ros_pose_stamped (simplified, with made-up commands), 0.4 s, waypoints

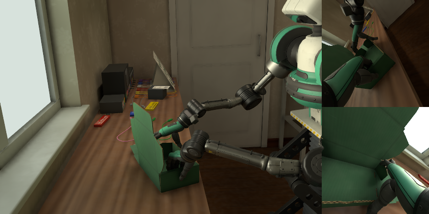R 579 -98 809, 16 12 -98, 99 1 16, 96, tips 13 -37 106, 21 130 107, 5 136 104, -12 132 103, -31 125 83. L 524 100 805, 19 -7 -98, -21 97 -11, 5, tips 15 -52 123, 20 -73 125, 4 -71 125, -12 -70 121, -28 -71 109. Base. Camera 571 1081 1371, 1 -96 -30, -100 0 -5
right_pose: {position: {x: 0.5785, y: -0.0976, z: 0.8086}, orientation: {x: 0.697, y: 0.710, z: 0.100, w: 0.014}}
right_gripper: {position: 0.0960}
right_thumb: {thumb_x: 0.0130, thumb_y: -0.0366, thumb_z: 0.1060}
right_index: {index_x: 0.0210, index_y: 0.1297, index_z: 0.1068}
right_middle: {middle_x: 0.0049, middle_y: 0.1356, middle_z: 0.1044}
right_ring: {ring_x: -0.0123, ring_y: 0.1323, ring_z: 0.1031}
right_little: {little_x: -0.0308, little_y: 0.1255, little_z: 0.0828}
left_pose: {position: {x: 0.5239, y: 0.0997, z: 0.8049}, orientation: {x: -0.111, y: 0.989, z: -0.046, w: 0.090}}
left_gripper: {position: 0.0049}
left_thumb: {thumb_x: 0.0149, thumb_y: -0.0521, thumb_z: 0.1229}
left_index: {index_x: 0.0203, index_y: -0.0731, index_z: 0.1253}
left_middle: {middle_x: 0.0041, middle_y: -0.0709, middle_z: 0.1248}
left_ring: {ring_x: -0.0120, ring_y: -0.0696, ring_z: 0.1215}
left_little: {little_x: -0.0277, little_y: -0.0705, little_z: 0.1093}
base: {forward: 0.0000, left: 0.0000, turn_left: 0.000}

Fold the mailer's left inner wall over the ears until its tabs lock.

right_pose: {position: {x: 0.5763, y: -0.0927, z: 0.8002}, orientation: {x: 0.714, y: 0.695, z: 0.090, w: 0.006}}
right_thumb: {thumb_x: 0.0160, thumb_y: -0.0366, thumb_z: 0.1070}
right_index: {index_x: 0.0210, index_y: 0.1297, index_z: 0.1067}
right_middle: {middle_x: 0.0036, middle_y: 0.1243, middle_z: 0.1116}
right_ring: {ring_x: -0.0123, ring_y: 0.1302, ring_z: 0.1052}
right_little: {little_x: -0.0307, little_y: 0.1255, little_z: 0.0828}
left_pose: {position: {x: 0.5247, y: 0.0986, z: 0.8056}, orientation: {x: -0.110, y: 0.989, z: -0.040, w: 0.087}}
left_gripper: {position: 0.0000}
left_thumb: {thumb_x: 0.0171, thumb_y: -0.0595, thumb_z: 0.1205}
left_index: {index_x: 0.0213, index_y: -0.0671, index_z: 0.1243}
left_middle: {middle_x: 0.0044, middle_y: -0.0669, middle_z: 0.1227}
left_ring: {ring_x: -0.0128, ring_y: -0.0693, ring_z: 0.1212}
left_little: {little_x: -0.0276, little_y: -0.0704, little_z: 0.1092}
base: {forward: -0.0001, left: -0.0001, turn_left: 0.000}
